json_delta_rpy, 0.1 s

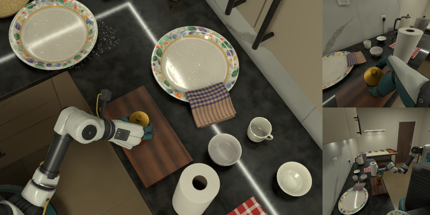R 526 -390 152, 61 5 -79, 9 -100 0, 52, tips 15 10 125, 23 77 126, 6 77 125, -10 41 57, -22 42 51. Camera 74 -640 1404, 39 16 -91, 51 -86 6

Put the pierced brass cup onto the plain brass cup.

{"arm": {"position": {"x": -0.4, "y": 0.1, "z": -0.2}, "grip": 0.39}}
